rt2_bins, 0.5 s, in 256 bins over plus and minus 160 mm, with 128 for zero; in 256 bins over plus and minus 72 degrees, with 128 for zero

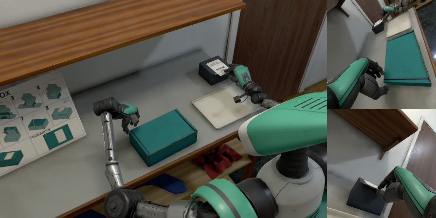R 748 -372 82, 88 3 -47, 47 -10 87, 0, tips 15 38 124, 17 52 126, 6 44 73, -10 40 65, -22 39 59. L 619 197 129, 0 -1 -100, -52 86 -1, 31, tips 15 -24 124, 21 -70 126, 4 -70 125, -13 -71 122, -27 -72 109. Base. Camera -223 529 1110, 62 -35 -70, -50 -87 -1

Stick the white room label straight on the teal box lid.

0 108 127 156 128 128 128 255 128 130 127 128 126 127 128 128 124 128 128 125 128 128 125 128 128 128 128 128 128 172 128 128 128 128 128 128 128 128 128 128 128 128 128 128 128 128 128 128
